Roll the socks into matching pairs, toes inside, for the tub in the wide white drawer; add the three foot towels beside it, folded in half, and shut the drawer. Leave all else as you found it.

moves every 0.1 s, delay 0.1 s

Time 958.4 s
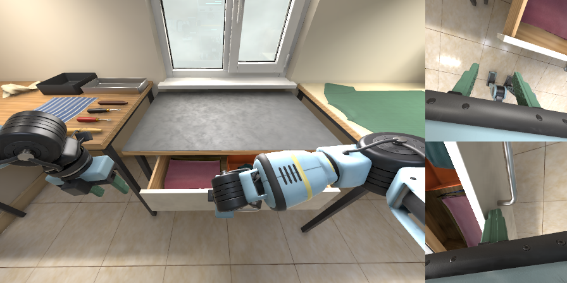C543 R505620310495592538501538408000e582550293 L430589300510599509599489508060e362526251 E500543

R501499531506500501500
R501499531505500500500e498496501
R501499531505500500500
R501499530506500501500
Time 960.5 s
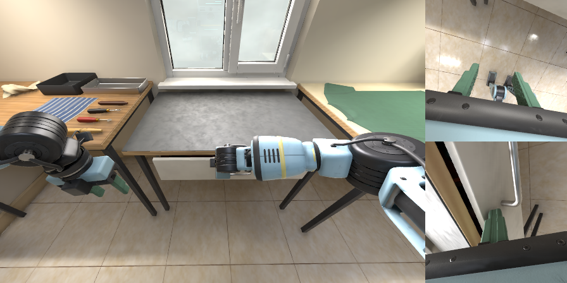C543 R504621347491582556501556417000e579551293 L430589300510599509599489508060e362526251 E500543

R501498507
R501498507501501500500
R501499506
R501499506
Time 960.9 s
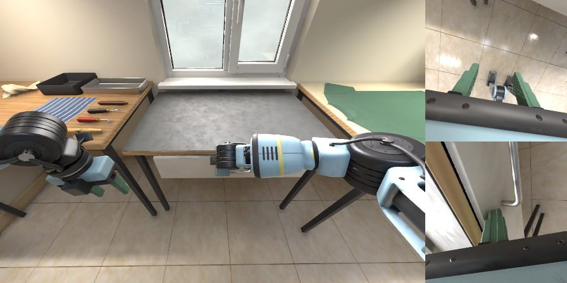C543 R504620350491582556500556417000e578551294 L430589300510599509599489508060e362526251 E500543

R501499505
R501499505
R501499505
R501499505
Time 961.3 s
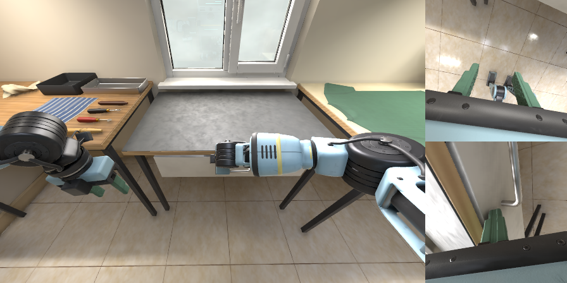C543 R504620351491582556500557418000e578551294 L430589300510599509599489508060e362526251 E500543

R501499505
R501499505
R501499506
R500500501501500500500
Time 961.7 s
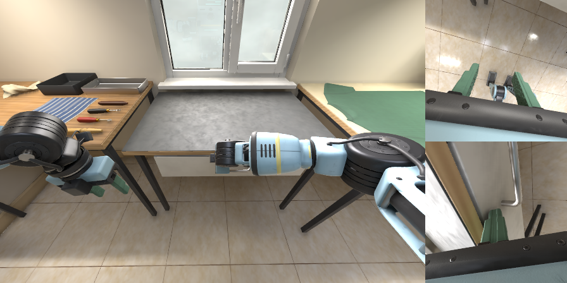C543 R504621352491582556500556417000e577551294 L430589300510599510599489508060e362526251 E500543

hold
hold
hold
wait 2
R500495497
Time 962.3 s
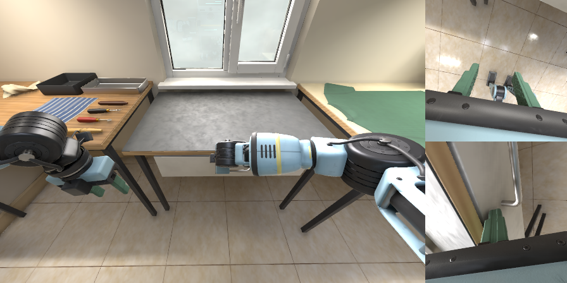C543 R504620352491582556500557418000e578551294 L430589300510599509599489508060e362526251 E500543

R500490492
R500487485
R502485481499500500510
R504482479497500500508
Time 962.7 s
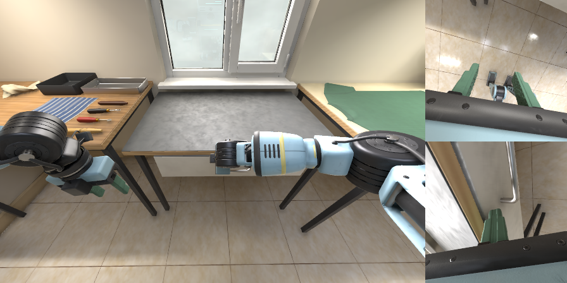C543 R504617348491582557500557418000e580549293 L430589300510599509599489508060e362526251 E500543

R505481477496499500516
R509482475496499501500e518486496
R512483475496499501521e520486495
R515484475495499501500e522488493
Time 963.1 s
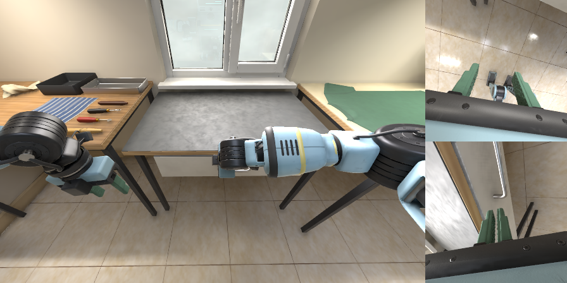C543 R507609338490584553500553415006e586544292 L430589300510599509599489508060e362526251 E500543

R517485476495499502532e524489491
R519485477495499502500
R520486479495499501515
R521487481496500501500
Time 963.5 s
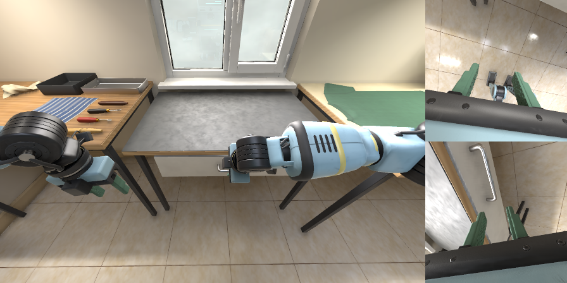C543 R515602327487587547501547412038e597539288 L430589300510599509599489508060e362526251 E500543

R522487483496500501504
R522488483495499501500
R523488483495499501503
R525488484496499501500
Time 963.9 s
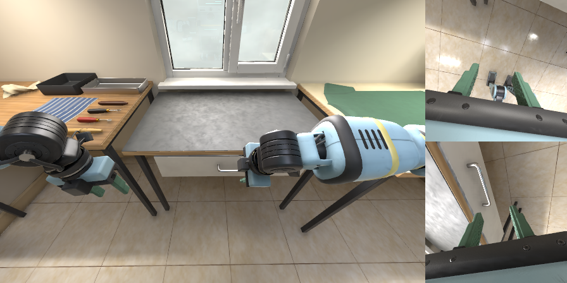C543 R524596319485590541501542409047e608536282 L430589300510599509599489508060e362526251 E500543

R526489485496500502505
R527489485496500502500
R528490486496499501503e524492475
R527491488496499501500
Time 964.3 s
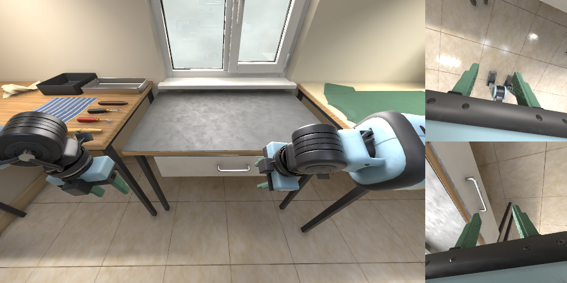C543 R536591312483592536500536407055e620534272 L430589300510599509599489508060e362526251 E500543

R524493490496500501500
R519495493497500501500
R514497496
R508498498499500500500
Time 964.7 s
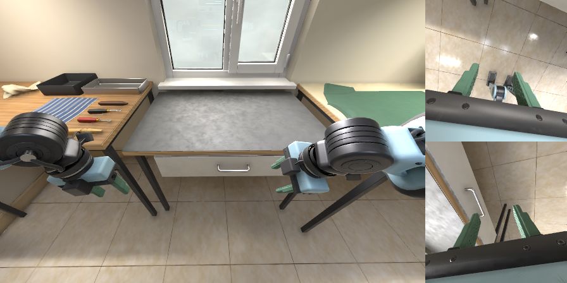C543 R546588308481593531501532405058e628533262 L430589300510599509599489508060e362526251 E500543

hold
hold
hold
hold
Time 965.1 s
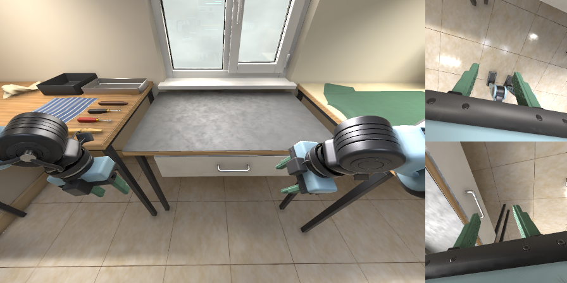C543 R548587308481593530501531405058e630533260 L430589300510599509599489508060e362526251 E500543

hold
hold
hold
hold
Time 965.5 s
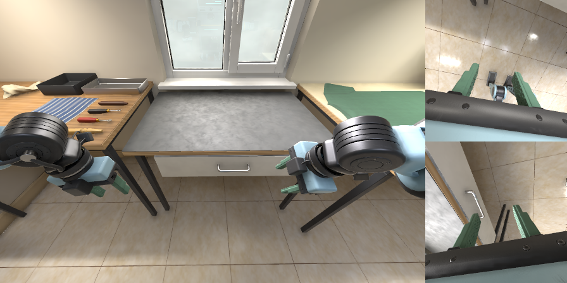C543 R548587308481593530501531405058e630533261 L430589300510599509599489508060e362526251 E500543

hold
hold
hold
hold
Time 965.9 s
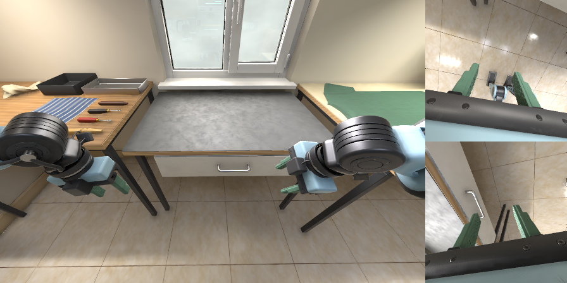C543 R548587308481593530501531405058e630533261 L430589300510599509599489508060e362526251 E500543

done
